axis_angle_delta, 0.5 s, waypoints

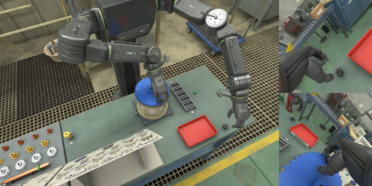R 489 -32 183, 0 0 -100, 100 -5 0, 34, tips 13 16 104, 20 62 105, 7 63 105, -8 34 55, -18 33 49. L 719 226 83, 0 0 -100, -98 22 0, 37, tips 13 -14 104, 20 -64 105, 5 -64 105, -9 -34 56, -18 -33 50. Base. Camera 837 -281 824, -53 21 -82, 44 89 -6

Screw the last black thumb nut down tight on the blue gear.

right position: 0.9 -3.9 -0.1; rotation: -0.16 0.37 -0.91 0.3; gripper: 3.3; thumb: 0.0 0.0 0.0; index: 0.0 0.0 0.0; middle: -0.1 -0.1 0.0; ring: 0.0 0.0 -0.1; little: 0.0 0.0 0.0
left position: 0.1 -0.1 0.0; rotation: 0.57 0.81 0.13 0.1; gripper: 3.6; thumb: -0.1 0.0 0.0; index: 0.0 0.0 0.0; middle: 0.0 0.0 0.0; ring: 0.0 0.0 0.0; little: 0.0 0.0 0.0
base: 0.0 0.0 0.0
